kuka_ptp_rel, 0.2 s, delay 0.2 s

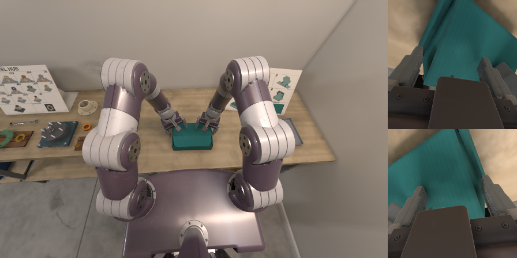R joints -9 31 27 104 32 19 -2, 414 -94 973, 1 18 -98, -34 -93 -17, 93. L joints -13 33 20 107 35 21 0, 413 61 986, -1 -21 -98, 35 -92 20, 94. Torso joints 824. Base. Camera 10 -5 1683, 50 -3 -87, -6 -100 0

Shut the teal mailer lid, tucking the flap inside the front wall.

R: PTP_REL {A1 -2.02, A2 1.09, A3 -2.07, A4 -0.33, A5 -11.60, A6 1.16, A7 6.91}
R: GRIP(92.8)
L: PTP_REL {A1 -3.66, A2 -2.52, A3 -1.62, A4 3.75, A5 -11.02, A6 -0.16, A7 7.39}
